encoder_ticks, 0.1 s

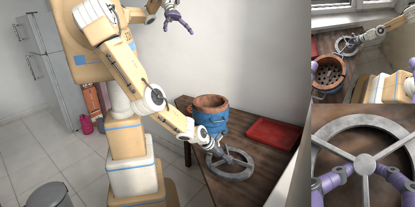R joints 22 13 -55 38 3 -10 135, 463 -236 34, 63 14 -77, 22 -98 0, 24, tips 0 -19 145, 0 21 146. L joints 74 53 -43 126 -71 20 -166, 342 125 568, 9 -78 -62, -92 -30 24, 126, tips 0 75 146, 0 -74 147. Torso joints 686. Base. Camera 150 -916 682, 3 90 -43, 99 -8 -11
2293,2201,1427,2477,2078,1936,3581,24,0,-19,145,0,21,146,2886,2655,1556,3478,1245,2280,165,126,0,75,146,0,-74,147,686,0,0,2048

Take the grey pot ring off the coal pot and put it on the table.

2293,2203,1428,2479,2075,1937,3583,9,0,10,130,0,-17,127,2869,2642,1559,3471,1260,2250,260,126,0,75,146,0,-74,147,686,0,0,2048
